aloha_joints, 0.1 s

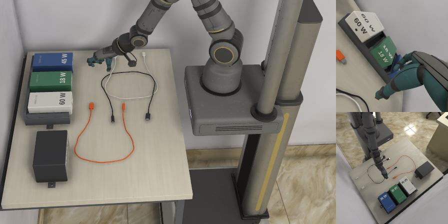R joints 20 25 -4 129 -22 -25 -1, 486 -146 114, 20 -21 -96, 98 1 20, 31, tips 13 8 107, 13 67 92, 5 37 63. Torso joints 575. Base. Camera 413 1276 1281, -10 -71 -70, -99 9 5
[0.341, 0.436, -0.061, 2.248, -0.382, -0.437, -0.023, 0.39, 0.013, 0.008, 0.107, 0.013, 0.067, 0.092, 0.005, 0.037, 0.063, 0.575, 0.000, 0.000, 0.000]

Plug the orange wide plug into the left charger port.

[-0.041, 0.507, -0.227, 2.169, 0.073, -0.303, -0.257, 0.40, 0.013, 0.006, 0.094, 0.014, 0.062, 0.091, 0.005, 0.037, 0.063, 0.575, 0.000, 0.000, 0.000]
